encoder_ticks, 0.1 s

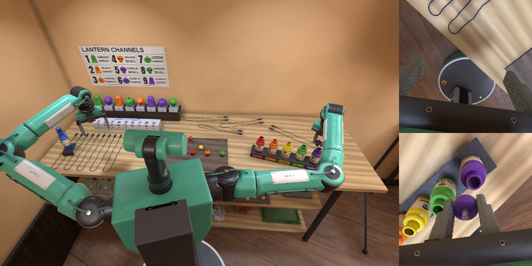R joints 83 105 -69 71 -92 104 -153, 278 -859 190, 0 1 -100, -88 -48 -1, 30. L joints 127 52 -107 98 -66 99 -118, 558 307 303, 0 0 -100, 29 -96 0, 110. Torso joints 554. Base. Camera -415 -48 1010, 74 -15 -65, -22 -97 -2
2992,3238,1265,2851,997,3233,312,30,3488,2639,832,3165,1293,3174,705,110,554,0,0,2048

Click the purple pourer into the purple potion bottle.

2981,3230,1249,2807,987,3206,277,0,3488,2640,832,3165,1293,3175,704,110,554,0,0,2048
